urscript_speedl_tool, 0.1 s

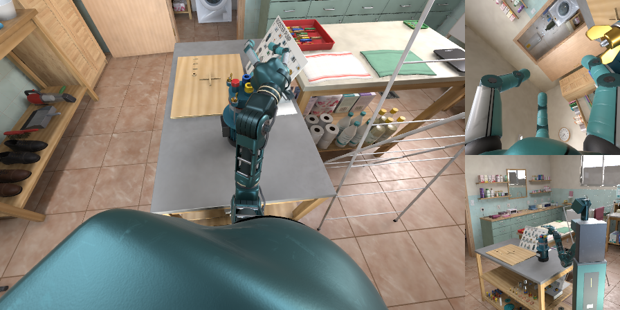R 80 269 524, -15 -8 99, -93 35 -11, 80, tips 0 -33 153, 68 39 152, -29 17 153. Base. Head 34 57. Camera 628, 0 84 54, 100 0 0

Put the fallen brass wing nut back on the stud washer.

speedl(in_tool([-0.062, -0.049, -0.012, 0.00, 0.00, 0.00]), a=5)
rq_move(127)
set_thumb([0.000, 0.000, 0.000])
set_index([-0.054, -0.030, 0.011])
set_middle([0.000, 0.000, 0.000])
set_base([0.000, 0.000, 0.00])
set_head([0.00, 0.00])
